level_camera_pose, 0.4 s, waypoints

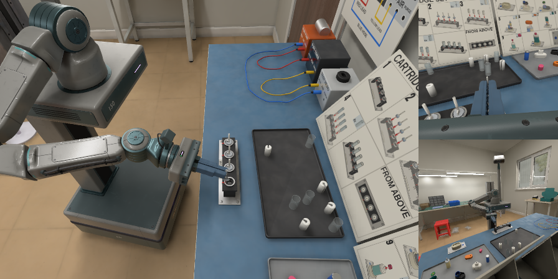R 9 547 362, 95 21 -25, -25 -1 -97, 1. Base. Camera 652, -3 76 65, 100 4 0
R502637341595521475475499403001 B500500500

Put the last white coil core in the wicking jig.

R505638343595521476475500403000
